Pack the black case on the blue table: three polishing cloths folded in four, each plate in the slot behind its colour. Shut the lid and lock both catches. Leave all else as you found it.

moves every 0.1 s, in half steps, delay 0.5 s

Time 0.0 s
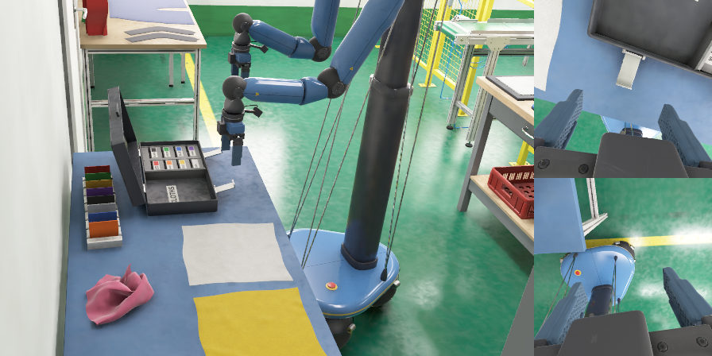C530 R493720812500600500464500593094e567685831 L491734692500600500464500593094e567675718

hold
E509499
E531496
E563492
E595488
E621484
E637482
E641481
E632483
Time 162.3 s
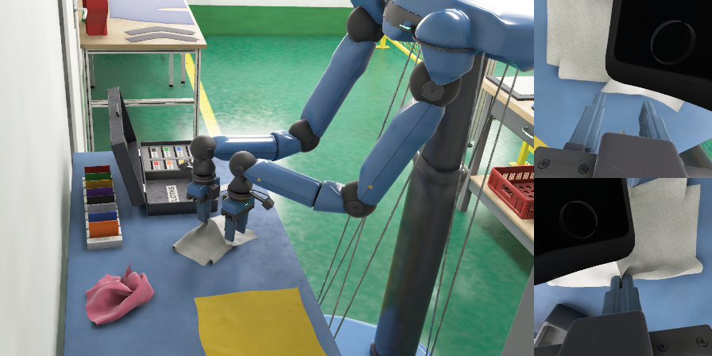C530 R475758637504600498444500417002e545701672 L498759621496600502556500583044e576705594

hold
hold
L500500500500500500510
L500502500
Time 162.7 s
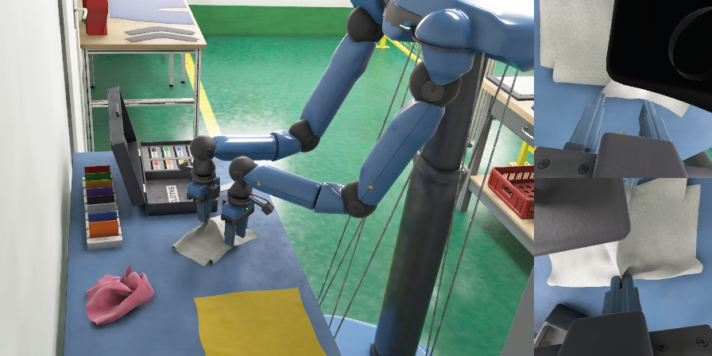C530 R475758637504600498444500417002e545701672 L498763621496600502556500583044e577705594

L498504500
L496508499
L494510499
L494512499
L496510499
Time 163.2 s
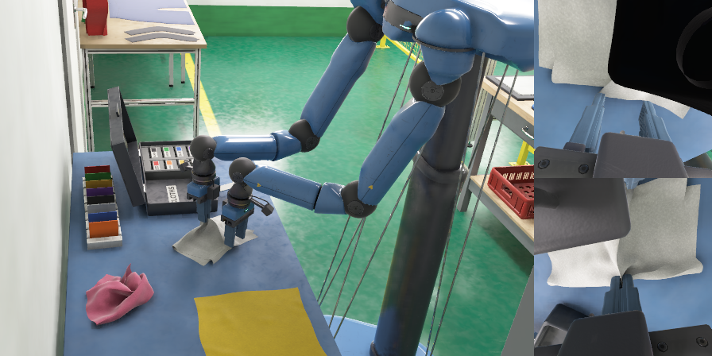C530 R475758637504600498444500417002e545701672 L498764621496600502556500583044e576705594

L498506498
hold
L500500500
hold
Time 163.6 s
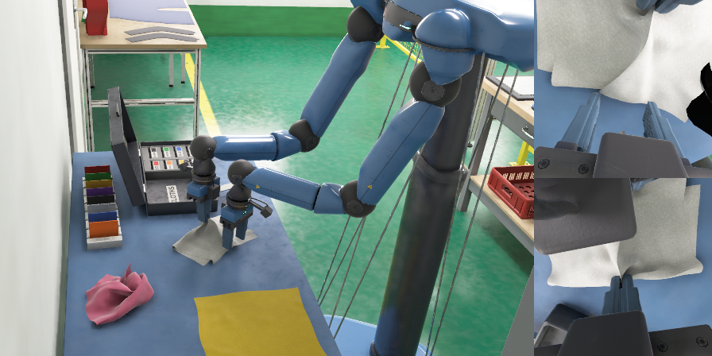C530 R475758637504600498444500417002e545701672 L497765620496600502556500583054e576705594

L500500500500500500497
hold
hold
L502498500500500500496
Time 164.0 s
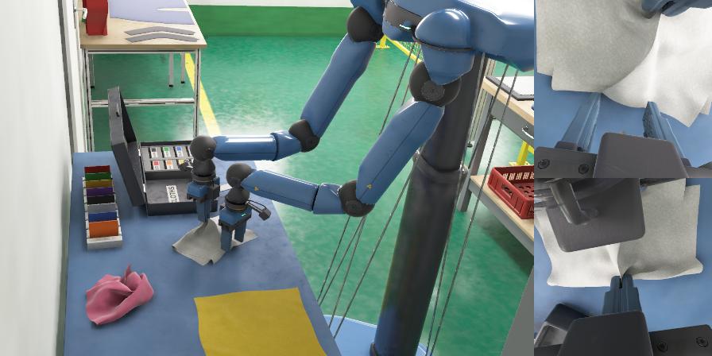C530 R475758637504600498444500417002e545701672 L497767620496600502556500583054e575705594

hold
L500500500500500500497
hold
L500500500500500500497
hold
L500500500500500500497
hold
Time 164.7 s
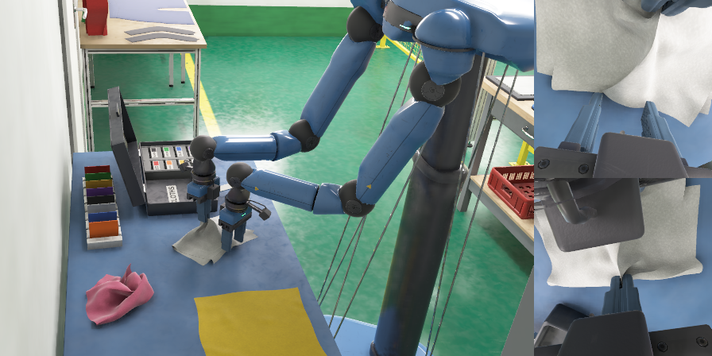C530 R475758637504600498444500417002e545701672 L497767620496600502556500583050e575705594

L500498500500500500497
hold
L500500500500500500497
hold
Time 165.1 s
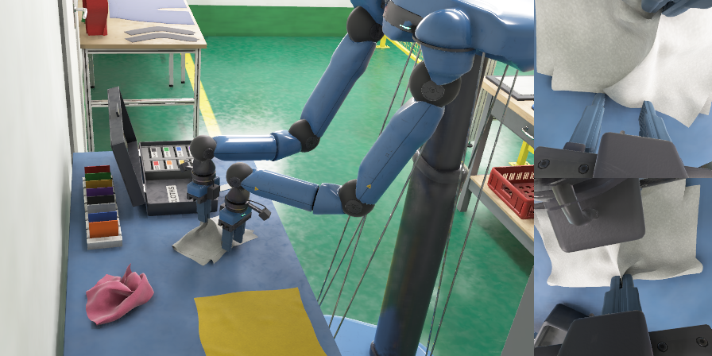C530 R475758637504600498444500417002e545701672 L497767620496600502556500583044e575705594

L502500500500500500497
hold
L500498500500500500497
L500498500
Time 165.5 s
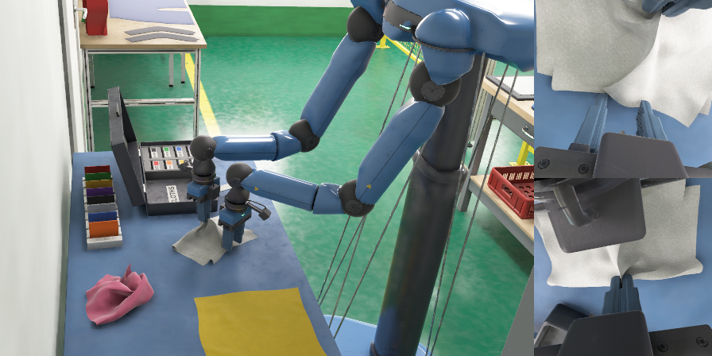C530 R475758637504600498444500417002e545701672 L497767620496600502556500583038e575705594

L500500500500500500497
hold
L500500500500500500497
hold
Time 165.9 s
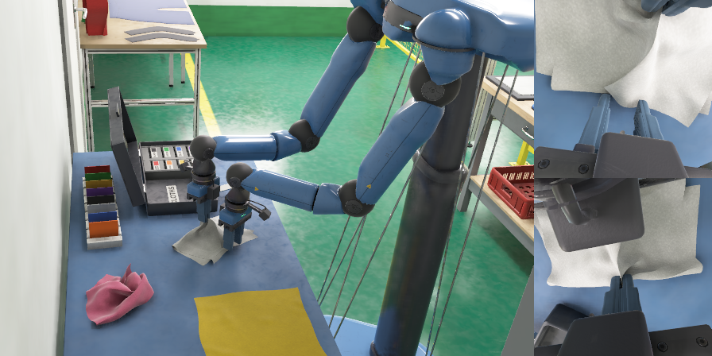C530 R475758637504600498444500417002e545701672 L497767620496600502556500583032e575705594

L500498500500500500497
hold
L500500500500500500497
hold
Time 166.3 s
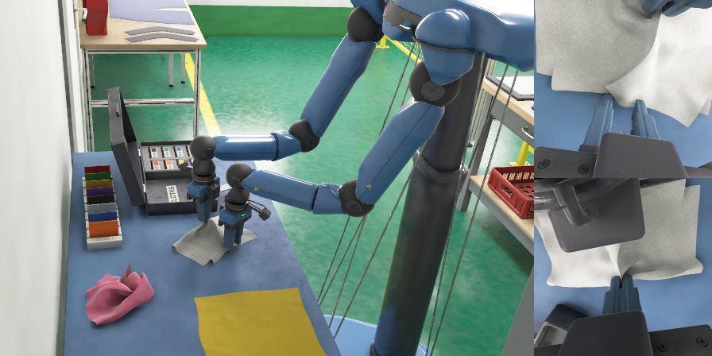C530 R475758637504600498444500417002e545701672 L497767620496600502556500583026e575705594

L500500500500500500497
hold
L502498500500500500497
hold
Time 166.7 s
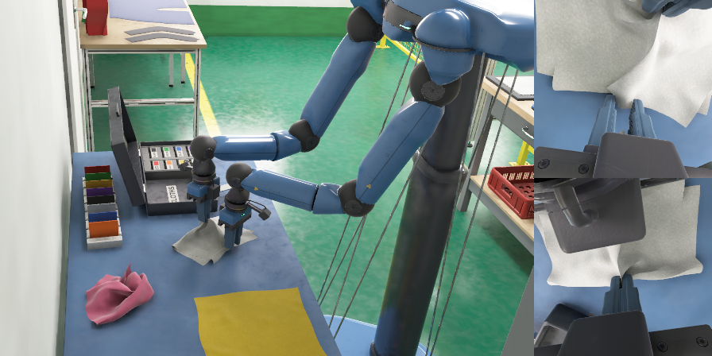C530 R475758637504600498444500417002e545701672 L497767620496600502556500583020e575705594

L500500500500500500497
L500500500
L500500500500500500497
hold
